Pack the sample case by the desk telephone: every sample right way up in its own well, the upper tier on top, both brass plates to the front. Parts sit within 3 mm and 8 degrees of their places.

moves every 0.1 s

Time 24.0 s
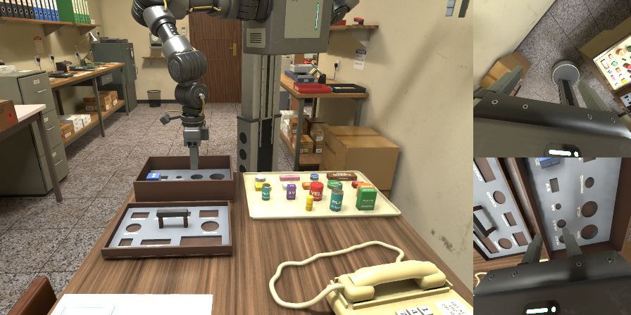C521 R473592466500600500494500600040e441478495 L705481566500600500421500439110e680408624

R556503494
R557503494
R556503494
R557503493
R556503493
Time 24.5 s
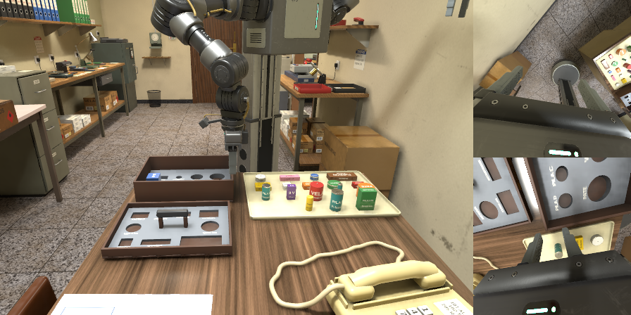C521 R502593462500600500495500600040e459484482 L705481566500600500421500439110e680408624

R556503494
R556503494
R557503494
R556502493
R556503493
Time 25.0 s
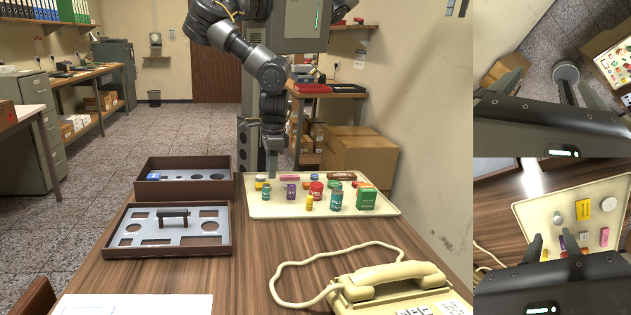C521 R531595459500600500495500600040e483490473 L705481566500600500421500439110e680408624

R557503493
R556503494
R556502494
R556503494
R556503494
